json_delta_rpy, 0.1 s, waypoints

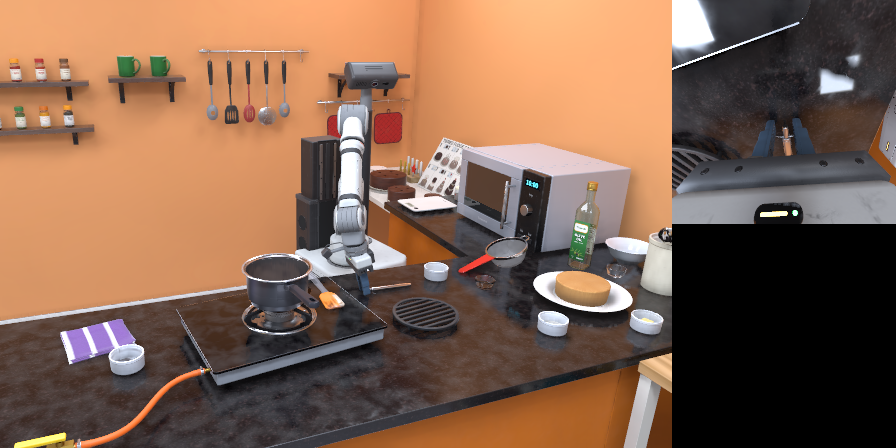R 430 -196 16, 7 21 -97, -97 26 -1, 24. Base. Camera 1650 -1088 740, -79 51 -33, 54 84 2

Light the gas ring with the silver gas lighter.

{"arm": {"position": {"x": 0.0, "y": 0.0, "z": -4.0}, "rotation": {"roll": 0.1, "pitch": 0.1, "yaw": -0.2}}, "base": {"forward": -0.2, "left": 0.0, "turn_left": 0.0}}
